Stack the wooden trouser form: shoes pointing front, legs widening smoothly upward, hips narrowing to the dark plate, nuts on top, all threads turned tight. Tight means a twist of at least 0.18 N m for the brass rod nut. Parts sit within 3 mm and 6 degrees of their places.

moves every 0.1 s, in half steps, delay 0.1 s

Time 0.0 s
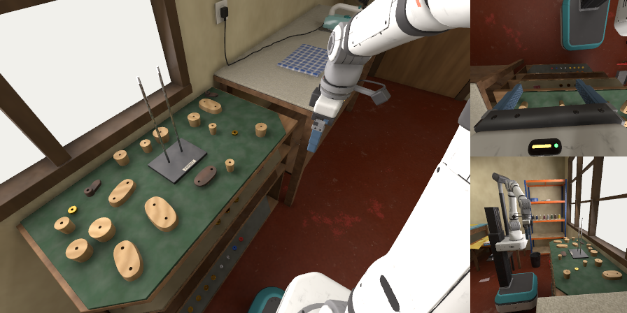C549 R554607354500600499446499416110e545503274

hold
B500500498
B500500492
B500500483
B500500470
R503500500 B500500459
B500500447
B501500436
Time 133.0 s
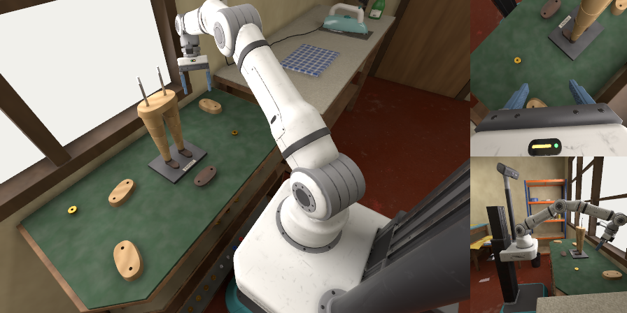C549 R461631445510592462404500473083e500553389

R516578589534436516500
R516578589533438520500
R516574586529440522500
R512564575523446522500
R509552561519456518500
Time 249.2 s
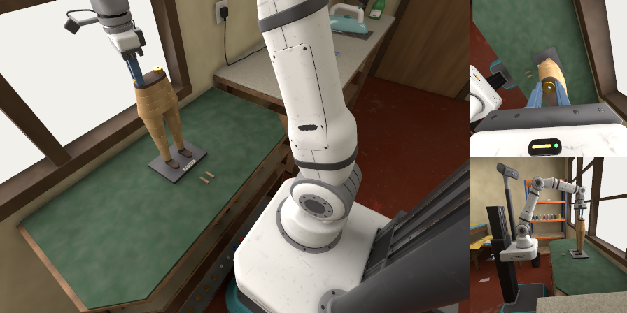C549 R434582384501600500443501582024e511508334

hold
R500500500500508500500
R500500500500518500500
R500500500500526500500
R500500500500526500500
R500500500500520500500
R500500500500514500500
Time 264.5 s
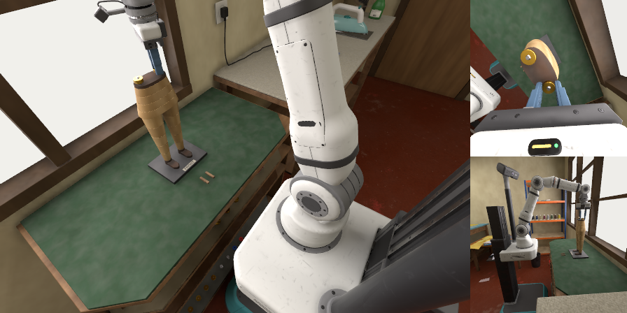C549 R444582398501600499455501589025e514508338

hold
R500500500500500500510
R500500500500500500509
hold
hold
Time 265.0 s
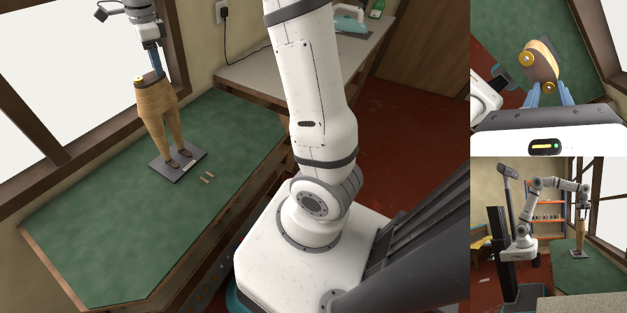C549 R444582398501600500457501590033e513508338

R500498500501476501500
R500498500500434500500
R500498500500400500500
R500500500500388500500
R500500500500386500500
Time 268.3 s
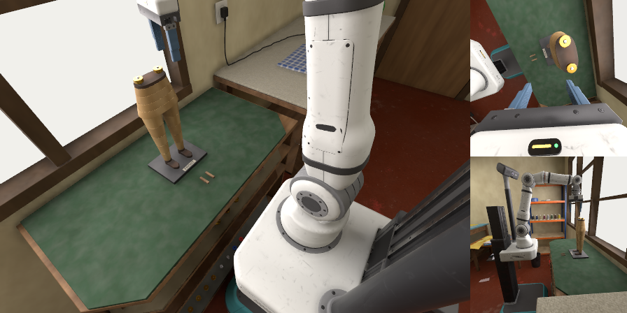C549 R460565387501600500433500574070e527502327

R564468453500464500500
R537480472500478500500
R515492490
hold
hold
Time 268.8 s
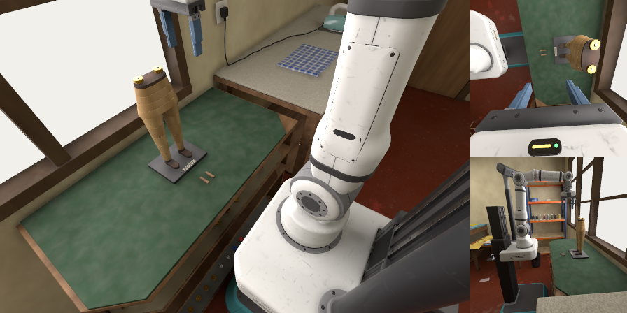C549 R470560379500600500419500558070e540499316

hold
hold
hold
hold
R500500500
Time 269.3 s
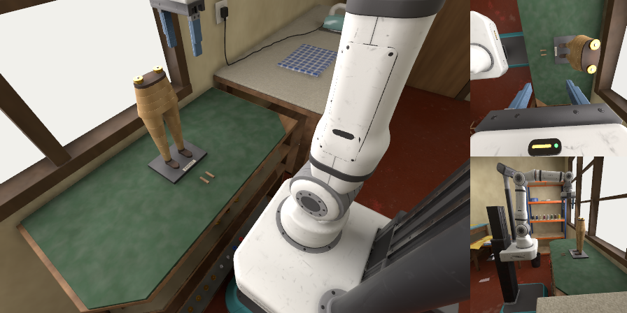C549 R470560379500600500419500559070e539499316

hold
hold
hold
hold
hold
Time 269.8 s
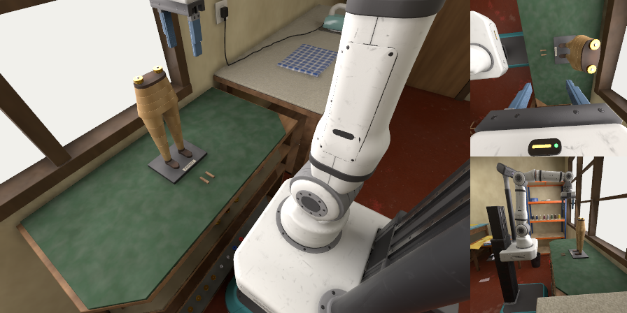C549 R470560379500600500419500559070e539499316

done
